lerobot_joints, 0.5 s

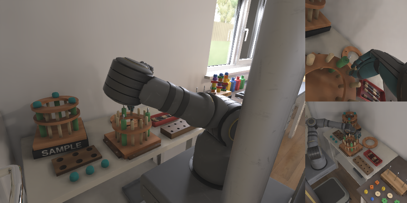R joints -68 68 -92 117 95 57 -47, 513 3 135, -4 3 -100, 98 -18 -4, 6, tips 12 30 105, 18 49 106, 4 48 105. Torso joints 537. Base. Camera -122 392 442, 73 -60 -34, -62 -78 3
{"j1.pos": -67.8, "j2.pos": 67.9, "j3.pos": -92.1, "j4.pos": 116.8, "j5.pos": 95.0, "j6.pos": 56.9, "j7.pos": -46.7, "grip.pos": 7, "thumb_x.pos": 12.2, "thumb_y.pos": 29.8, "thumb_z.pos": 105.3, "index_x.pos": 17.7, "index_y.pos": 49.0, "index_z.pos": 105.5, "middle_x.pos": 4.0, "middle_y.pos": 47.5, "middle_z.pos": 104.6, "t1.pos": 536.9, "forward.pos": 0.0, "left.pos": 0.0, "turn_left.pos": 0.0}

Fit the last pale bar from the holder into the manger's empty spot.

{"j1.pos": -67.6, "j2.pos": 67.9, "j3.pos": -91.5, "j4.pos": 116.8, "j5.pos": 95.6, "j6.pos": 56.6, "j7.pos": -47.6, "grip.pos": 7, "thumb_x.pos": 12.3, "thumb_y.pos": 28.8, "thumb_z.pos": 105.3, "index_x.pos": 17.7, "index_y.pos": 50.0, "index_z.pos": 105.5, "middle_x.pos": 4.0, "middle_y.pos": 48.5, "middle_z.pos": 104.6, "t1.pos": 536.9, "forward.pos": -0.1, "left.pos": 0.0, "turn_left.pos": 0.0}
